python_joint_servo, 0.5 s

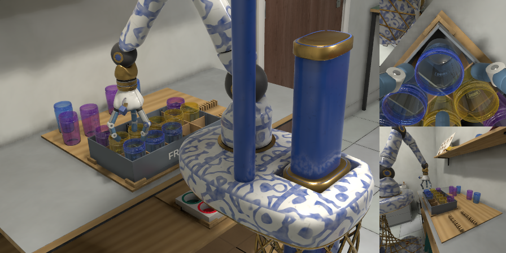R joints -21 19 4 127 0 33 12, 384 154 155, 0 2 -100, 98 22 1, 71, tips 0 -44 146, 38 22 146, -38 22 146. Torso joints 588. Base. Camera -713 924 803, 66 -61 -43, -70 -72 -5
arm.servo_j([-0.369, 0.337, 0.066, 2.214, 0.000, 0.582, 0.211])
arm.gripper.move(0.071)
arm.move_thumb(0.000, -0.044, 0.146)
arm.move_index(0.038, 0.022, 0.146)
arm.move_middle(-0.038, 0.022, 0.146)
torso.move(0.588)
base.move(0.000, 0.000, 0.000)

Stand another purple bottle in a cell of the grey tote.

arm.servo_j([-0.239, 0.525, 0.067, 1.860, 0.118, 0.666, 0.156])
arm.gripper.move(0.092)
arm.move_thumb(0.000, -0.055, 0.146)
arm.move_index(0.047, 0.027, 0.146)
arm.move_middle(-0.047, 0.028, 0.146)
